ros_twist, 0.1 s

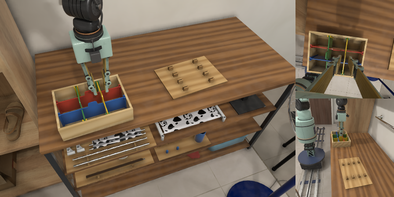R 502 -385 135, 0 0 -100, 4 -100 0, 32. Camera -143 -349 784, 61 -23 -76, -33 -94 2

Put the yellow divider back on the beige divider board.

twist: {linear: {x: -0.010, y: -0.004, z: -0.061}, angular: {x: 0.00, y: 0.00, z: 0.00}}
gripper: {position: 0.032}
